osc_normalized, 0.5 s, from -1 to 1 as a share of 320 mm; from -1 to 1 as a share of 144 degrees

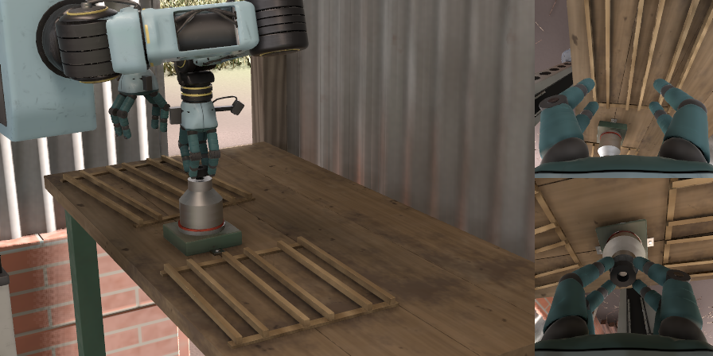R 344 -20 154, 0 2 -100, -21 -98 -1, 23, tips 19 -20 130, 19 20 130, -19 20 130, -19 -20 130. L 357 286 170, 0 -1 -100, 99 13 0, 76, tips 19 46 131, 19 -46 131, -19 -46 131, -19 46 132. Base. Camera -344 -1386 599, 50 81 -29, 85 -53 -2

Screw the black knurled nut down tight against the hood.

[0.000, -0.001, 0.001, -0.003, -0.007, 0.436, 0.52, 0.000, -0.004, 0.001, 0.000, 0.007, 0.003, 0.000, 0.003, 0.002, 0.000, -0.006, 0.002, 0.000, 0.000, 0.000, 0.000, 0.000, 0.000, -0.38, 0.000, 0.000, 0.000, 0.000, 0.000, 0.000, 0.000, 0.000, 0.000, 0.000, 0.000, 0.000, 0.000, 0.000, 0.000]
